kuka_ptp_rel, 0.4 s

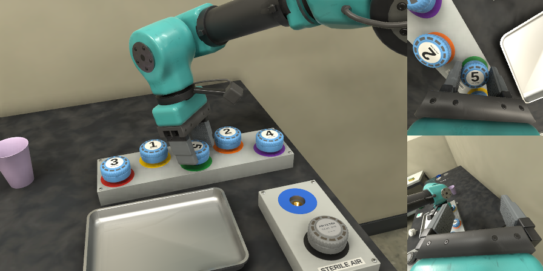R joints 0 7 142 7 -52 161, 522 -342 307, 99 -5 -15, -6 -99 -8, 94. L joints -28 77 46 -15 83 13, 719 -103 61, -24 10 -97, 39 92 0, 51. Camera 624 459 442, 12 -84 -53, -99 -10 -6

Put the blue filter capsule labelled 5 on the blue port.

L: PTP_REL {A1 2.17, A2 -4.20, A3 6.01, A4 9.28, A5 -9.82, A6 44.27}
L: GRIP(40.7)
